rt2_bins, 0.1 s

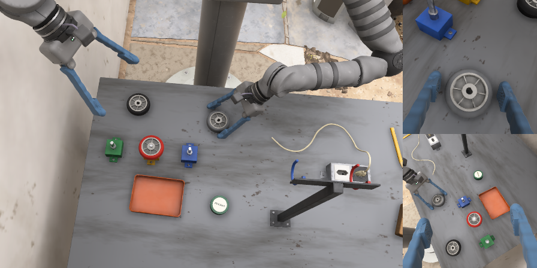R 481 -268 408, 25 55 -80, 91 -41 0, 124. L 391 -9 24, 20 -61 -77, -95 -32 0, 90. Camera 855 -126 1130, -35 5 -93, -2 100 7

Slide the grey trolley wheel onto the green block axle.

0 128 128 128 128 128 128 1 128 128 128 128 128 128 152
